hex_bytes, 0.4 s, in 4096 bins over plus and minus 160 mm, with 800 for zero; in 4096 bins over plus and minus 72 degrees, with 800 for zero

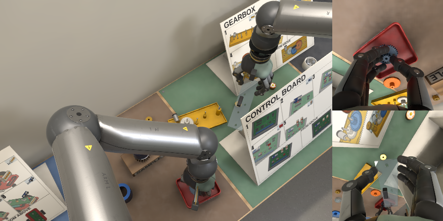R 245 824 519, 3 100 -2, 91 -4 -40, 42, tips 0 -31 145, 23 29 146, 0 29 146, -23 29 146. L 56 925 206, 0 100 0, -97 0 26, 12, tips 0 13 145, 23 -5 146, 0 -17 148, -23 -8 146. Base. Camera 961, -4 89 46, 100 5 0

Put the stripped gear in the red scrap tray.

800800800800800800C7E80080080080080080080080080080080080080280484D800800800DFE80083B8118007E880080079F81B8007E8800800800800
